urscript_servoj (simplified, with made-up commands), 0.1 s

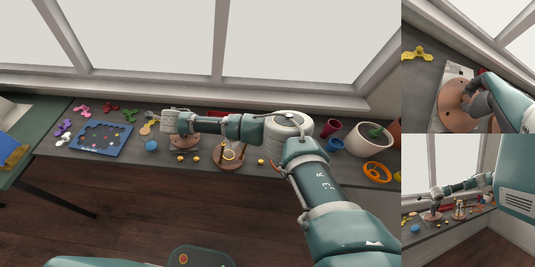R joints 73 -1 -102 76 38 -78 101, 562 160 64, 0 1 -100, 98 -18 0, 16, tips 15 30 124, 24 62 126, 6 61 126, -10 43 56, -22 42 51. Torso joints 711. Base. Camera 128 13 664, 59 11 -80, 18 -98 0
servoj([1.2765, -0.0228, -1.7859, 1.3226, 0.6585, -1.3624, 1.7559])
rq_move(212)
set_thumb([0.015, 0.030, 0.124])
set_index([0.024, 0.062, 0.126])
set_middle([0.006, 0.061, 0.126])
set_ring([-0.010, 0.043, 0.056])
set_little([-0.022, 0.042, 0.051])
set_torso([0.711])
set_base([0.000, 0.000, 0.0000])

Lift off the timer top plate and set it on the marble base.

servoj([1.2778, -0.0209, -1.7848, 1.3254, 0.6587, -1.3633, 1.7562])
rq_move(251)
set_thumb([0.016, 0.043, 0.121])
set_index([0.023, 0.055, 0.124])
set_middle([0.006, 0.055, 0.123])
set_little([-0.021, 0.041, 0.051])
